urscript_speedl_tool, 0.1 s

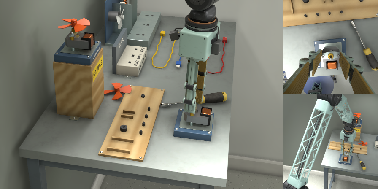R 174 739 1192, 0 100 0, 42 0 91, 56. Camera 841, 1 52 85, 100 -2 0

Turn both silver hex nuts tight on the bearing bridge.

speedl(in_tool([0.000, -0.001, 0.000, 0.01, 0.00, -1.54]), a=5)
rq_move(160)
